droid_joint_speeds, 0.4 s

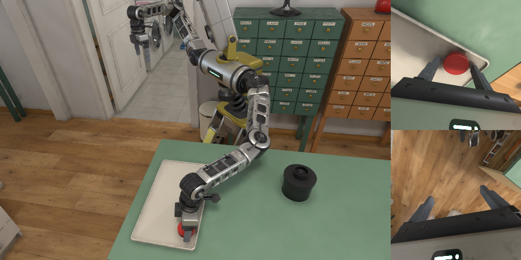R joints 5 131 17 107 -44 95 -156, 319 -339 307, 0 0 -100, 0 100 0, 110. L joints 71 47 -57 47 73 -87 -34, 572 453 23, 14 -7 -99, 49 87 0, 75. Torso joints 380. Base. Camera 785 892 816, -41 -67 -62, -83 55 -4

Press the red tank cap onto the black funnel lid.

[0.00, 0.00, 0.00, 0.00, 0.00, 0.00, 0.00, 0.00, -0.01, 0.00, 0.00, -0.01, 0.00, 0.01, 0.00, 0.58, 0.000, 0.000, 0.000, 0.000]
